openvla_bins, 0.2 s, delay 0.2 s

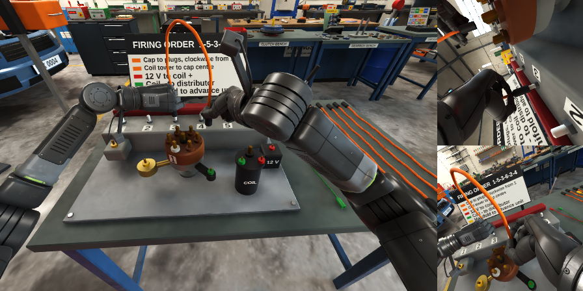R -33 -82 437, -76 21 62, 41 -58 70, 0, tips 18 41 106, 20 59 106, 7 45 63, -10 43 56, -22 42 51. L -142 -144 595, 20 -32 93, -98 -12 17, 0, tips 18 -37 106, 19 -53 108, 7 -45 62, -11 -43 55, -22 -42 51. Base. Head 0 30. Camera 444, 0 -76 -65

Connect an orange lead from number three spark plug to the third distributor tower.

128 128 128 128 128 128 0 128 128 128 128 128 128 128 128 128 128 128 128 128 128 128 128 134 134 128 128 128 0 129 126 127 129 130 126 128 128 128 128 128 128 128 128 128 128 128 128 128 128
